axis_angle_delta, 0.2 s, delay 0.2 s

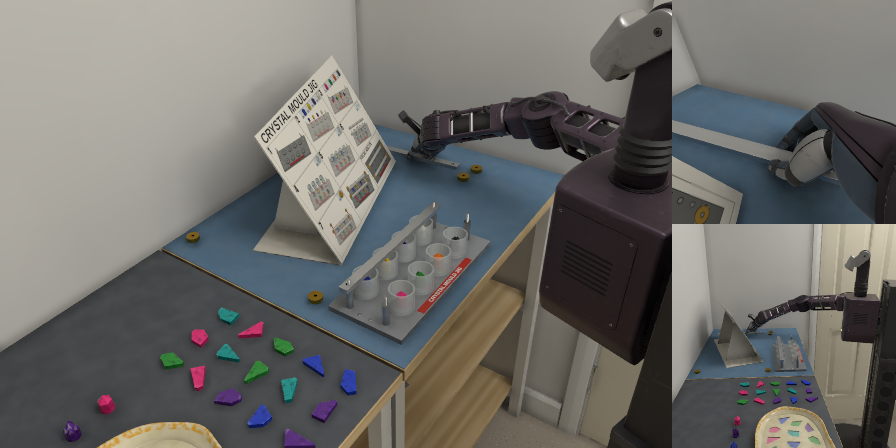R 746 -262 12, 58 18 -79, 29 -96 0, 5, tips 12 26 104, 13 51 105, 5 37 58, -8 34 52, -17 33 47. Base. Camera -277 675 759, 68 -46 -57, -59 -80 -6

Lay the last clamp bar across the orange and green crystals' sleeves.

position: -0.1 -0.1 0.9; gripper: 0.0; thumb: 0.2 1.1 -0.3; index: 0.2 -1.1 -0.4; middle: 0.0 0.0 -0.4; ring: 0.0 0.0 -0.3; little: 0.0 0.1 -0.3
